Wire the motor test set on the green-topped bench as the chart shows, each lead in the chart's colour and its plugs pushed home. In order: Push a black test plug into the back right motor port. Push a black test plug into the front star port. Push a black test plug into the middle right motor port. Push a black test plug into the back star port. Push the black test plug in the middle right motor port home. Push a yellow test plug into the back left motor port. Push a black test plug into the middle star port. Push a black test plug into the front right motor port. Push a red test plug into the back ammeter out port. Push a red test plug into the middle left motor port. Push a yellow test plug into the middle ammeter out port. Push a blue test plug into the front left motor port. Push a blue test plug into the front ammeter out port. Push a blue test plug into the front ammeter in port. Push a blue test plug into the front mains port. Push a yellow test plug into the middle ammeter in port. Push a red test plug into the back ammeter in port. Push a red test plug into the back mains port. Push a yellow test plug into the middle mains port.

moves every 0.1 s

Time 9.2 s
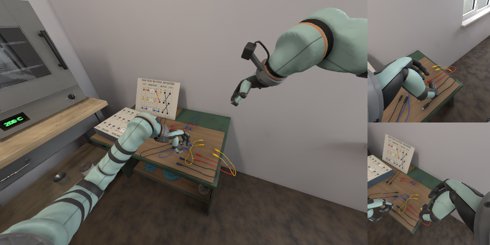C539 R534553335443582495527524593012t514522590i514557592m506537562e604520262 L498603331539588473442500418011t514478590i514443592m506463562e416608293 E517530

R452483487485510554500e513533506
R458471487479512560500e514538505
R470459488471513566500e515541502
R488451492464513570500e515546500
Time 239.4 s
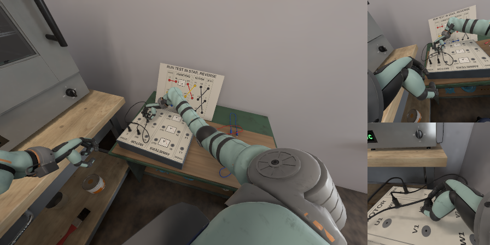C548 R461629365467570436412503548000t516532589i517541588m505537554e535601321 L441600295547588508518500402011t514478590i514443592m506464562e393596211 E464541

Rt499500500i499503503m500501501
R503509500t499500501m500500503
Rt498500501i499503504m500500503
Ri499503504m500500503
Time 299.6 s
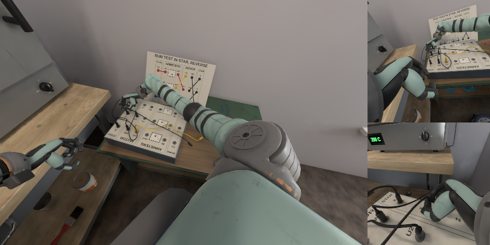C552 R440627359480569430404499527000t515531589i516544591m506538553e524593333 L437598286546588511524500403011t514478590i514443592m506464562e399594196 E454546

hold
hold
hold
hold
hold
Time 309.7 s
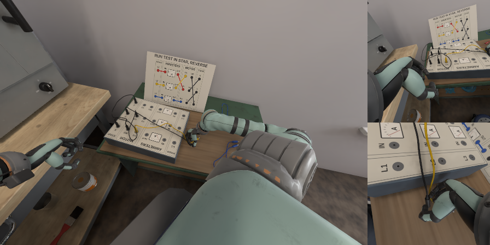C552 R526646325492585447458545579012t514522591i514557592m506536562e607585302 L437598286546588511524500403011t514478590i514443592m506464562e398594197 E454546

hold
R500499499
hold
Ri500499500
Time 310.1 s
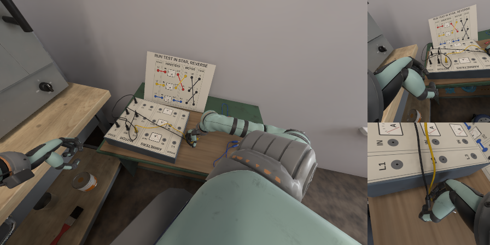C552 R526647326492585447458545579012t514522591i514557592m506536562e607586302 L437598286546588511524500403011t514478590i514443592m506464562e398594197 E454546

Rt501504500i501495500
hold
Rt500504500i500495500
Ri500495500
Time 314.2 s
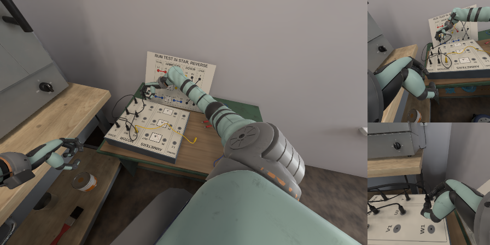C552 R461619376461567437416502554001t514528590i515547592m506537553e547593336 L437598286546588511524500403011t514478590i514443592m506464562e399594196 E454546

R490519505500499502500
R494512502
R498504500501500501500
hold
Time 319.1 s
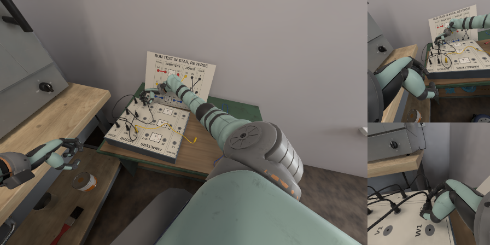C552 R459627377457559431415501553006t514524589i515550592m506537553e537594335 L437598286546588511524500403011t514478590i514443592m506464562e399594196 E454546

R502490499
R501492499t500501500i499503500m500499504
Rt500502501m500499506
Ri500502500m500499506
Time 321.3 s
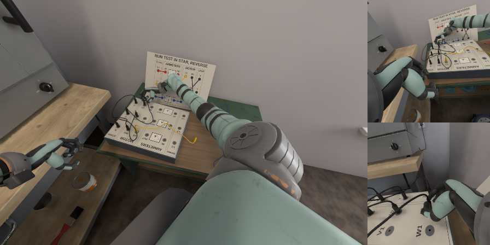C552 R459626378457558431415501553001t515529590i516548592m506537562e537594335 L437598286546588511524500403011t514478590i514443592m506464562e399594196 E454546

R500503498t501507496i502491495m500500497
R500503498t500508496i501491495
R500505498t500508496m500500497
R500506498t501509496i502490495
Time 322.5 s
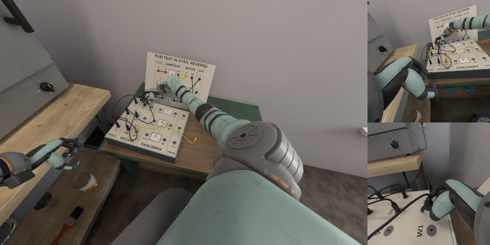C552 R458628377457559431415501553000t517532589i516542589m506538553e536595335 L437598286546588512524500403011t514478590i514443592m506464562e399595197 E454546

R501499500500500500500t499500501m500500502
Rt498500501m500499503
Ri500500501
Rt499502500m500500502
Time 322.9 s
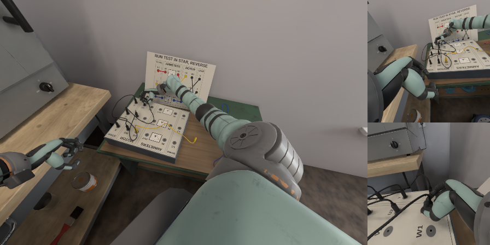C552 R458628377457559431415501553000t516531590i516542590m506537556e537595335 L437598286546588511524500403011t514478590i514443592m506464562e399594197 E454546

R501498499
hold
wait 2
R501498499
hold
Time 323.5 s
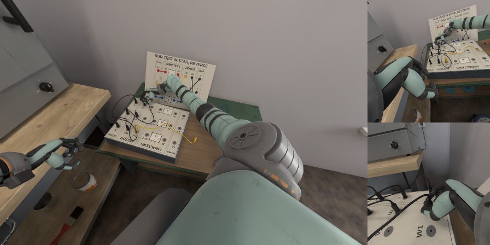C552 R458627377457559431415501553000t516532590i516543591m506537556e537595335 L437598286546588511524500403011t514478590i514443592m506464562e399594197 E454546

Rt499502499i500498499
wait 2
R501500499t500501500i500499500
R501504498t501500500i501500500
R502505498t500499500i500501500
Rt499498500i499502500
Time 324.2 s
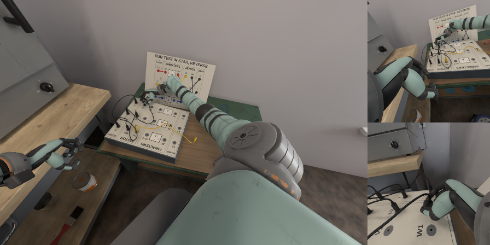C552 R458628377457559431415500553000t517531590i517543590m506537556e536595335 L437598286546588512524500403011t514478590i514443592m506464562e399595197 E454546

Rt499497500i500503501
Rt499496500i499504501
Rt498491501i498513502m500500502
Rt498490501i498515501m500499504
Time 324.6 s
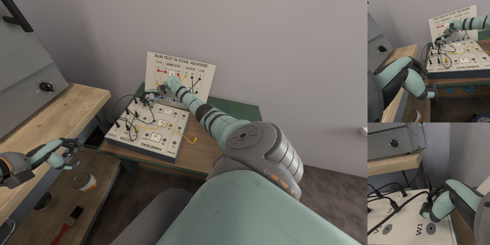C552 R458629377457559431415501553007t516525591i515551591m506537558e537595334 L437598286546588511524500403011t514478590i514443592m506464562e399594196 E454546

R501499499t498494500i498512500m500499504
Rt499500500i499503500m500500503
Rm500500502
R500497498i500497500
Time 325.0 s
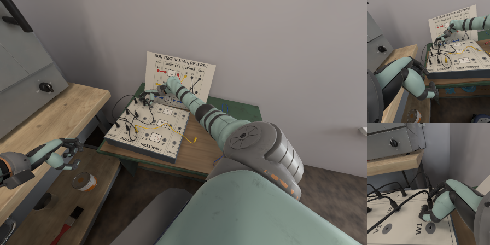C552 R458629377457559431415501553012t514522591i514558592m506536561e537595334 L437598286546588511524500403011t514478590i514443592m506464562e399594196 E454546

hold
Ri500499500
R503494502
R508485510
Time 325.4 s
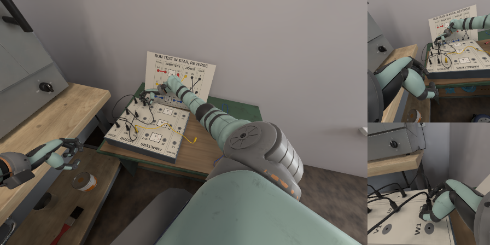C552 R459629377457559431415501553011t514523591i514556591m506536562e537595335 L437598286546588511524500403011t514478590i514443592m506464562e399594196 E454546

R514475511502497499500
R521465502506491496500
R528465494511486495500
R536478490514481494500
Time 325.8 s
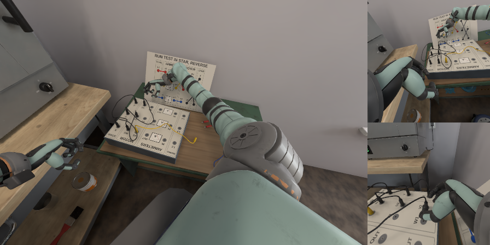C552 R470615379472569434408500539011t514523591i514556592m506536562e543589338 L437598286546588511524500403011t514478590i514443592m506464562e399594196 E454546

R540490490515478494500
R540495490516478496500
R540497490517478497500
R541497490517478498500
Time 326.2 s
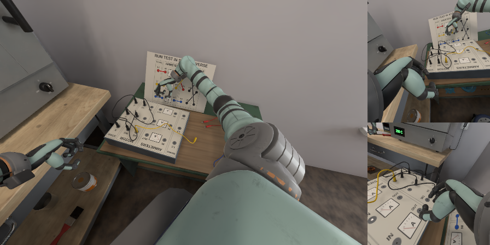C552 R489614376496586449400500508011t514523591i514556591m506536562e554586339 L437598286546588511524500403011t514478590i514443592m506464562e399594196 E454546

R542498489517478499500
R542498489517477501500
R543498488516477502500
R543498487516478503500
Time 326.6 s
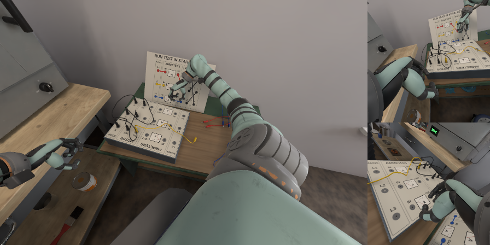C552 R505614373506596471402500478011t514523591i514556591m506536562e568585336 L437598286546588511524500403011t514478590i514443592m506464562e399594196 E454546

R544498487516478505500
R545498486516478507500e532505480
R545498486515478508500e530508477
R545499486514478509500e528507476
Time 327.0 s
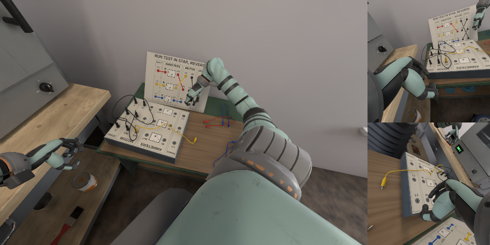C552 R527614368499600501417500444011t514523591i514556592m506536562e584587327 L437598286546588511524500403011t514478590i514443592m506464562e399594196 E454546

R545501486513478510500e526507475
R545502487512478511500e524507474
R543512488511479511500
R537530489509481510500e511515474
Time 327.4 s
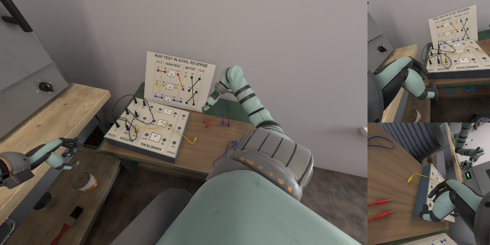C552 R544617364481597515436499423011t514523591i514556592m506536562e594591314 L437598286546588511524500403011t514478590i514443592m506464562e398594197 E454546

R530540491506485509500e505515478
R525538493505488507500e503512483
R520531494504491505500e501510489
R514523495503493504500e500506493
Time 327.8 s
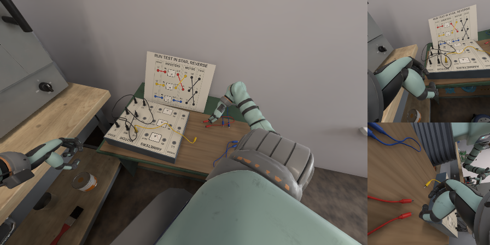C552 R555633361466592517453499412011t514523591i514556592m506536562e596597306 L437598286546588511524500403011t514478590i514443592m506464562e398594197 E454546

R509515496502496503500e501501496
R504505497501498501500e501500499
hold
hold
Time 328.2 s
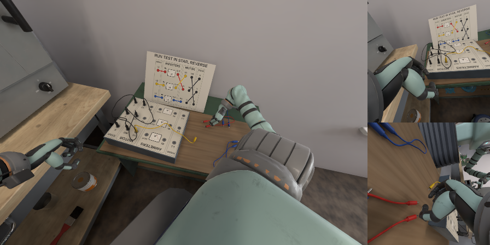C552 R557637360463591517457499410011t514523591i514556592m506536562e597598305 L437598286546588511524500403011t514478590i514443592m506464562e398594197 E454546

hold
hold
R498509500500500498500t500497500i500502500
R496520500499499497500t500496500i500503500
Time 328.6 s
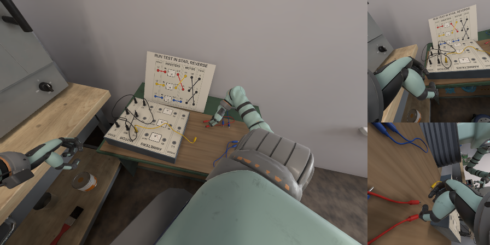C552 R556641361464592517457500410013t514521591i514557592m506536562e595599305 L437598286546588511524500403011t514478590i514443592m506464562e398594197 E454546

R495523499499499497500
R496522499500499498500
R498518499500499499500
R500513499500500499500
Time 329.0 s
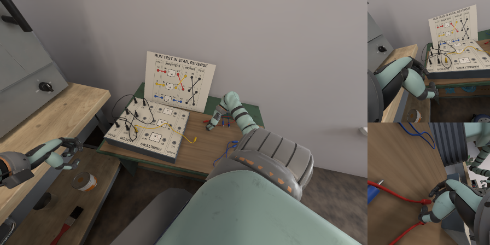C552 R555650361466593515458500409016t514519591i514559592m506536562e590603306 L437598286546588511524500403011t514478590i514443592m506464562e398594197 E454546

R500506499
hold
hold
hold
Rt500505500i500496501
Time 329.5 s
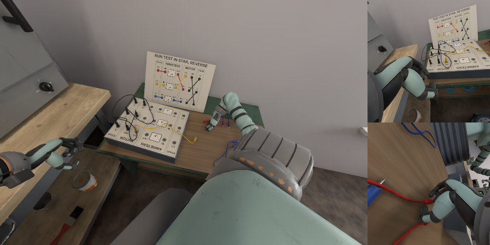C552 R555651361467593516458500409016t514519590i514559591m506536562e589604306 L437598286546588511524500403011t514478590i514443592m506464562e399594197 E454546

hold
Rt501505500
Ri501495500
hold
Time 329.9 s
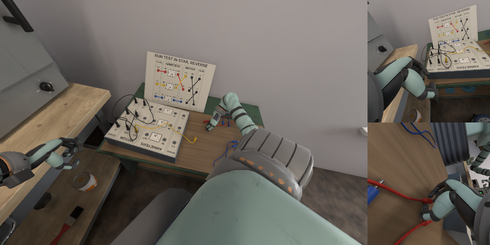C552 R555651361467593515458500409011t514523590i514558591m506536562e590604307 L437598286546588512524500403011t514478590i514443592m506464562e399594197 E454546

Rt500501500
Rt500502500i500495500
hold
Rt500503500
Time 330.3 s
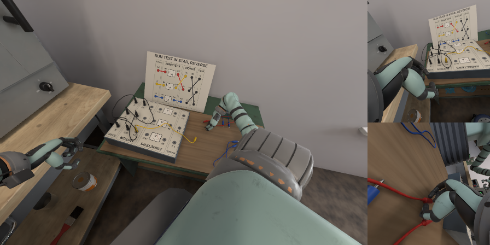C552 R555651361467593515458500409008t514525590i514555591m506536562e590604307 L437598286546588511524500403011t514478590i514443592m506464562e399594197 E454546

Ri500495500
hold
Rt501502500
hold
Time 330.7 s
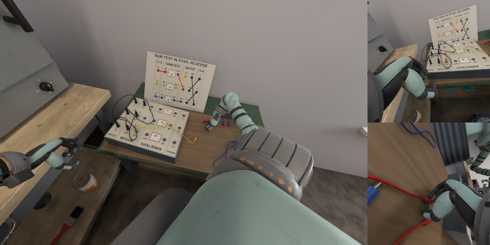C552 R555651361467593515458500409006t514527590i515554591m506536562e590604307 L437598286546588512524500403011t514478590i514443592m506464562e399594197 E454546

Rt501502500i501495500
hold
Rt500502500
Rt500499500i500499500
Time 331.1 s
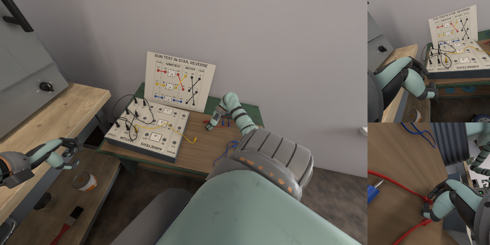C552 R555651361467593515458500409005t514527590i515553591m506536562e590604307 L437598286546588511524500403011t514478590i514443592m506464562e399594197 E454546

Rt501503498i501496498m500500499
Rt501506497i501492497m500500497
Rt501508496i501491496
Rt501507497i501492497m500500497
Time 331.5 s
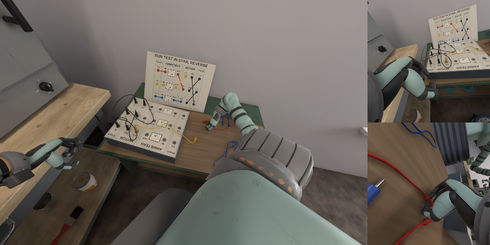C552 R555651361467593515458500409001t515530588i515551590m506536559e589604306 L437598286546588511524500403011t514478590i514443592m506464562e399594197 E454546

R501500499m500500497
hold
Ri501492497m500500497
Rt500506498
R502498499500501500500m500500498
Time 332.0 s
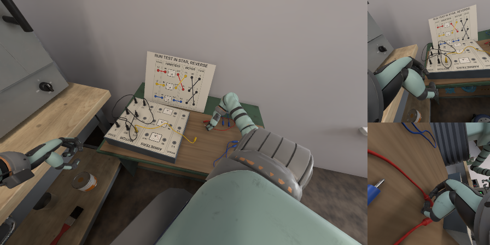C552 R555651361467593515458500409000t515531588i515551590m506536555e590604306 L437598286546588511524500403011t514478590i514443592m506464562e399594197 E454546

R503492497500505500500
R503487495501510501500i502491496m500501498
R504488492501517501500t500504499i501493497e506508477
R506492489501522501500t500503499
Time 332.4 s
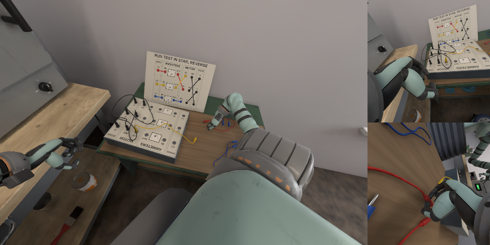C552 R556648359470593521444500417001t515530589i515550591m506537553e592605300 L437598286546588511524500403011t514478590i514443592m506464562e398594196 E454546

R506495488501524502500t501504499
R506497489501524502500i501494497
R506500490501523501500t501503499i501496498
R505502490501521501500t500503499e490515471
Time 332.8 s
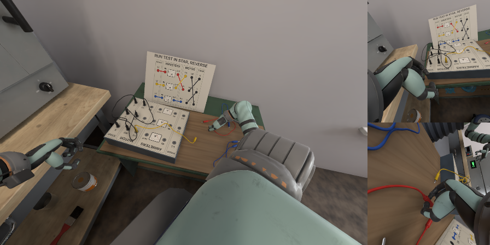C552 R559647355478592533418500443001t515529590i515549591m506537553e593611285 L437598286546588511524500403011t514478590i514443592m506464562e398594197 E454546

R504503491501517501500
R503504493501513500500
R502506495500509500500
R501506496500506500500
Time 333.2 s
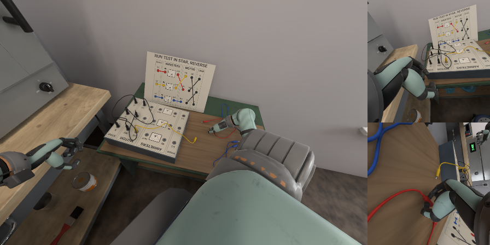C552 R561650353485592537408500462002t515529590i516549591m506537553e589616276 L437598286546588511524500403011t514478590i514443592m506464562e398594197 E454546

R500503498
hold
hold
hold
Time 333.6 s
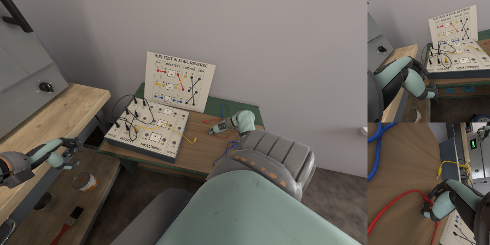C552 R561651352486592538407500464002t515529590i516549591m506537553e588617275 L437598286546588511524500403011t514478590i514443592m506464562e398594197 E454546

hold
hold
R500499500
hold
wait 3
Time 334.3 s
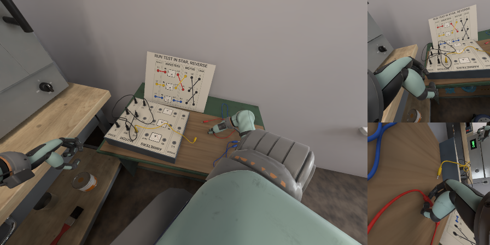C552 R561651353486592538407500464002t515529590i516549591m506537553e588617276 L437598286546588511524500403011t514478590i514443592m506464562e398594197 E454546

Rt500502500i500497499
Rt500501500i500499500
Rt500499500i500501500
hold
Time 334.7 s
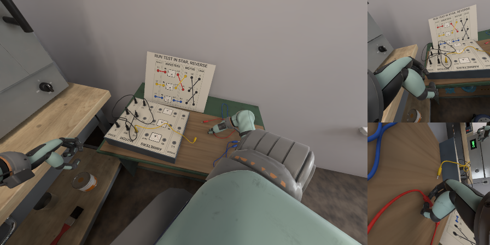C552 R561651353486592538407500464003t514528590i515550591m506537553e588617276 L437598286546588511524500403011t514478590i514443592m506464562e398594197 E454546

Rt500498500i500502500
Rt500498500i500503500
Rt500495501i500505500
R500498499t500495501i499505500
